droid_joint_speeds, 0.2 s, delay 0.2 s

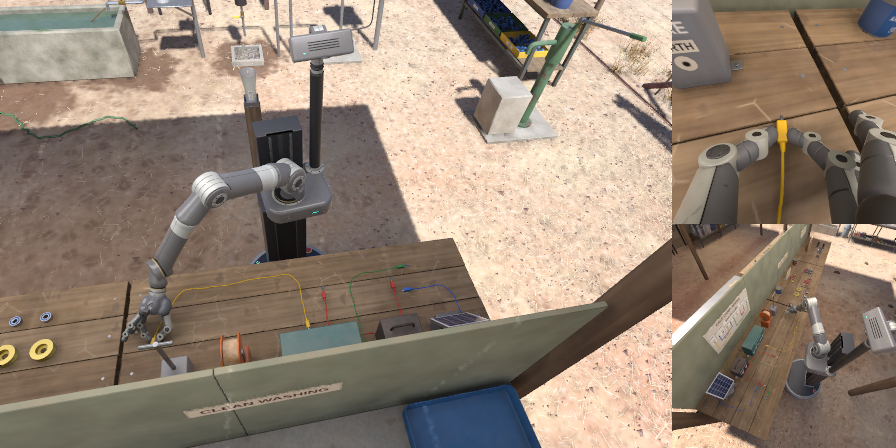R joints 60 58 -11 88 90 38 -48, 452 -650 29, 61 -33 -72, -42 -90 6, 10, tips 0 -20 176, 30 94 177, 0 14 178, -30 100 174. Torso joints 845. Camera 1230 -258 1554, -57 24 -79, 32 94 6

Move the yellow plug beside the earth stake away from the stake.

[0.00, 0.00, 0.00, 0.00, 0.00, 0.00, 0.00, 0.89, 0.000, -0.002, -0.003, 0.000, 0.000, 0.000, 0.000, 0.000, 0.000, 0.000, 0.000, 0.000, 0.000]
